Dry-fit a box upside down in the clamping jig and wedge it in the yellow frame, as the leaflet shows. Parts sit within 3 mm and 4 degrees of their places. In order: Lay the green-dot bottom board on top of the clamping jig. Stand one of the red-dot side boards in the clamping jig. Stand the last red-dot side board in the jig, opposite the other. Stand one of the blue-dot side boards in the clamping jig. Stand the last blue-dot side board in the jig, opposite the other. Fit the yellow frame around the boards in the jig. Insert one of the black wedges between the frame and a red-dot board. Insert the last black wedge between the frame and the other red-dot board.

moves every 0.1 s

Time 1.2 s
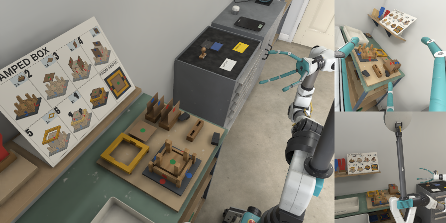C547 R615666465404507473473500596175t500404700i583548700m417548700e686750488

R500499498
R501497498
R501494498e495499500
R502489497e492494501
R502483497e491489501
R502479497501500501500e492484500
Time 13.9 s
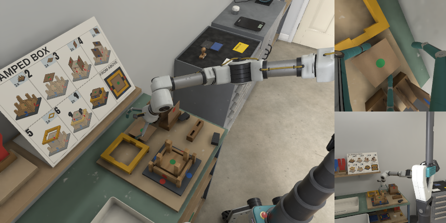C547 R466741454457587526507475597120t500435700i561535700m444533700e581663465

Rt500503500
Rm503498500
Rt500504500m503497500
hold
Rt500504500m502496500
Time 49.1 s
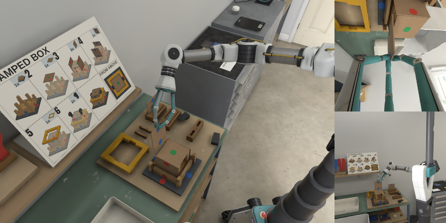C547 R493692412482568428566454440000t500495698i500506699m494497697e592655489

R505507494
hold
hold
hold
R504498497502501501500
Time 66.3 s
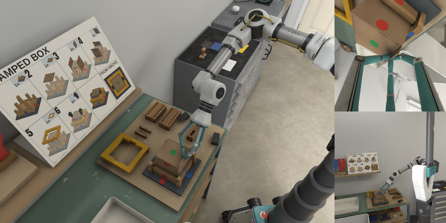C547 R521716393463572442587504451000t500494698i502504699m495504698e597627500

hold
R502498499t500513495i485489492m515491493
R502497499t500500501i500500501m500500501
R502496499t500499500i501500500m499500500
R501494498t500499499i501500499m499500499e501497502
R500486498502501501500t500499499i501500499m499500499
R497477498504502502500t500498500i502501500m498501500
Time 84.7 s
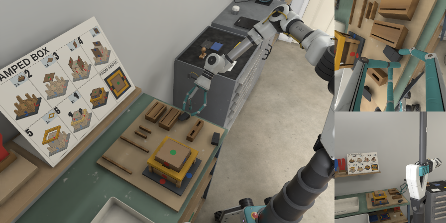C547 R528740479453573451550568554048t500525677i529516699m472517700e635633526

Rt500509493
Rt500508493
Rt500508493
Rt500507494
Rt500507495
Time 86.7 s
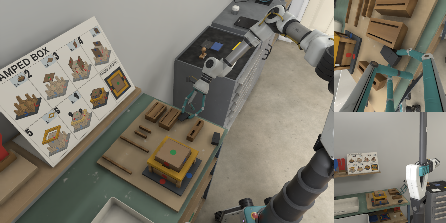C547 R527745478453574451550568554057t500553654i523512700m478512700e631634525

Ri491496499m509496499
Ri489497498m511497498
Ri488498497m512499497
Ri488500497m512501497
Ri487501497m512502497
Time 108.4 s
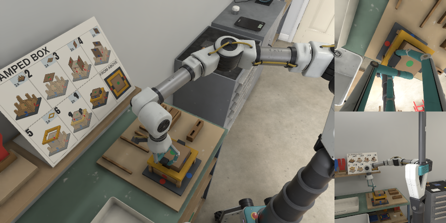C547 R497711383507599510551487585055t500553654i522511700m478511700e554624438

R501512498514500492500
R500515497514500492500
R501518496513500493500
R501519496512500494500
R501519497510500495500
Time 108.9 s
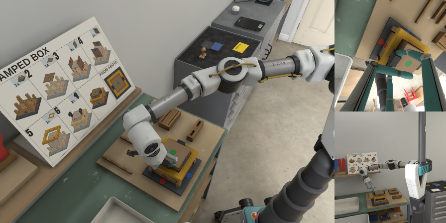C547 R498717383518594528549467581055t500553654i522511700m478511700e555631416

R501517498508500497500
R502514499505500498500
R503511500
R503507500
hold
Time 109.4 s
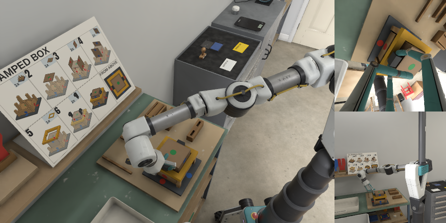C547 R498723383522591534547459578055t500553654i522512700m478511700e561640399

hold
hold
hold
Ri507504500m493504500
hold
Ri507504500
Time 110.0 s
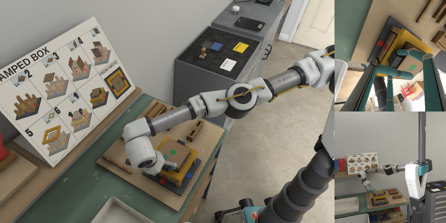C547 R497724383522591534547459578064t500553654i527515700m472515700e561641398

Ri504502500m496503500
Ri501501500m499501500
hold
hold
Rm501500499
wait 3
R502487498
R501474496
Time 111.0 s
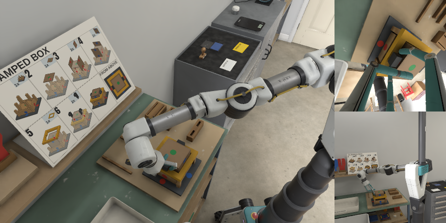C547 R497723383522591535547459578067t500553654i529517700m471516699e561641398

R504458494
R510448494
R519445500
R526446506
R529454509
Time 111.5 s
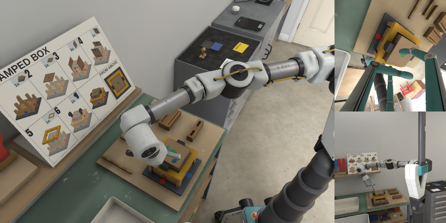C547 R501705382521591535548459578067t500553654i529517700m471516699e556625412

R527463508
R519477505
hold
hold
hold
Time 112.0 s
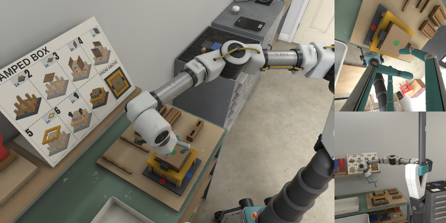C547 R507695384521591534548460578067t500553654i529517700m471516699e555618422

hold
hold
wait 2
Rt500487515i506504501m493504502
Rt500445543i523514504m476514505
Rt500396548i538522502m459524503
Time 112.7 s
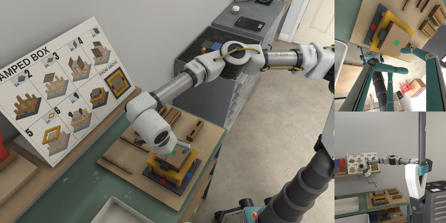C547 R507695384522591534547459578068t500531678i539523702m461522702e555618422

Rt500378524i538522499m458525498
Rt500418501i528516496m471517495
Rt500460492i516509496
hold
hold
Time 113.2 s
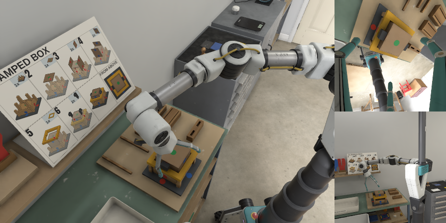C547 R507695384522591535547459578175t500405700i582548700m417548700e555618422

hold
hold
hold
hold
hold
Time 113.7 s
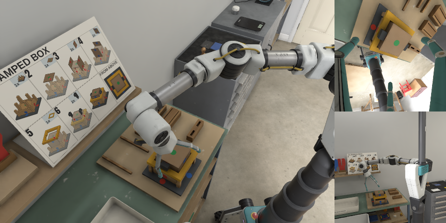C547 R507695384522591534547459578175t500404699i583548699m417548700e555618422

hold
hold
hold
hold
hold
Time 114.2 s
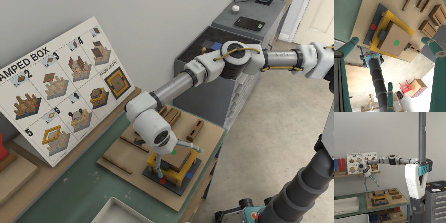C547 R507695384522591534547459578175t500404699i583548699m417548700e555618422

done
